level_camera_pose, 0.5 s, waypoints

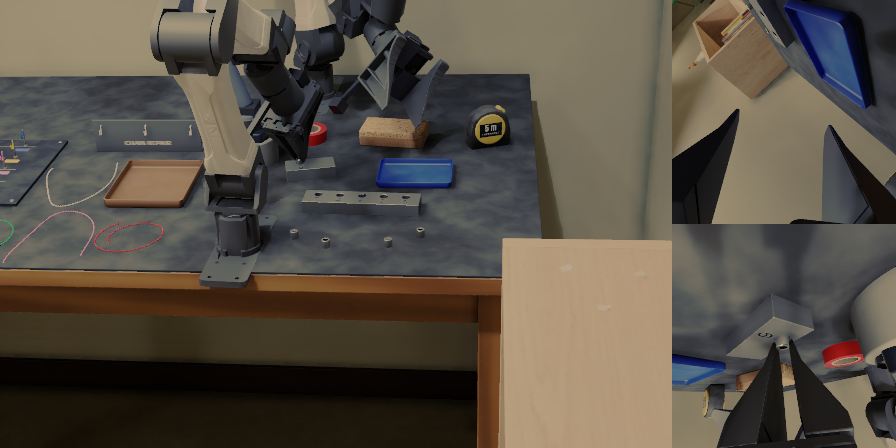R -100 753 1667, 34 82 47, -81 0 58, 11. L 67 698 1693, 28 27 -92, 69 60 39, 75. Camera 788, -2 47 88, 100 5 0
R475688667534582547419500558011 L517675673528527408569560539075

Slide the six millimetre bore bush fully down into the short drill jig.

R475688667535581547419501558024
